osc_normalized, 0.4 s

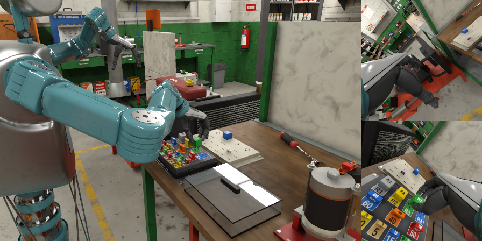R 539 -233 83, 10 0 -99, 99 0 10, 22, tips 15 28 124, 25 65 125, 6 65 125. L 442 187 288, 0 0 -100, -100 0 0, 96, tips 15 12 123, 21 -106 124, 4 -106 125. Base. Camera 72 -958 480, 45 82 -36, 87 -49 -2

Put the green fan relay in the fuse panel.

[-0.005, 0.001, -0.107, 0.000, 0.000, 0.000, 0.86, 0.000, 0.000, 0.000, 0.000, 0.000, 0.000, 0.000, 0.000, 0.000, 0.000, 0.000, 0.000, 0.000, 0.000, 0.000, -1.00, 0.000, 0.000, 0.000, 0.000, 0.000, 0.000, 0.000, 0.000, 0.000, 0.000, 0.000, 0.000]
